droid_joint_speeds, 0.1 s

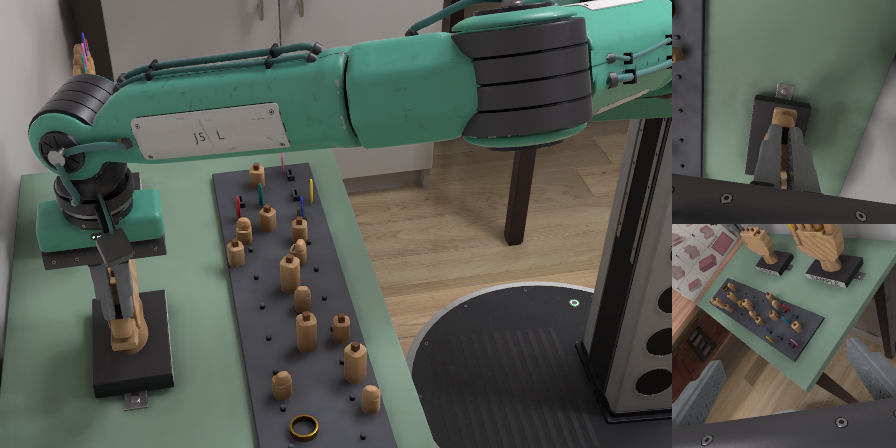R joints 84 71 -67 135 -76 47 -158, 457 -142 261, 31 77 -55, 75 -56 -36, 110. L joints -60 132 47 78 114 -75 -65, 668 437 130, 0 -1 -100, 100 10 0, 6. Torso joints 547. Base. Camera 519 1161 787, -7 -78 -62, -100 10 0

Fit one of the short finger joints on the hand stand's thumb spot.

[0.00, -0.02, -0.01, -0.01, -0.01, 0.00, 0.01, 0.00, 0.02, 0.07, -0.22, -0.01, 0.12, 0.18, -0.06, 1.00, 0.002, 0.000, 0.000, 0.00]
